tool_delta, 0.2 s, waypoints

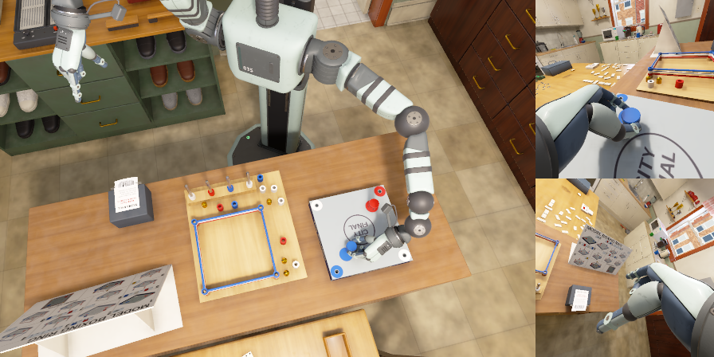R -389 603 496, 0 100 0, -38 0 -92, 61, tips 13 -11 103, 13 89 104, 5 36 63, -8 34 55. L 249 1074 240, -62 75 25, 48 10 87, 17, tips 13 -19 104, 12 -59 105, 5 -38 53, -8 -36 47. Base. Camera 1137, -1 92 40, 100 1 0

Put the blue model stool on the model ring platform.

R500500500500500500501t500500500i500500500m500501501r500500500 L500500501500500500501t500501500i500499500m500500500r500500500 B500500500
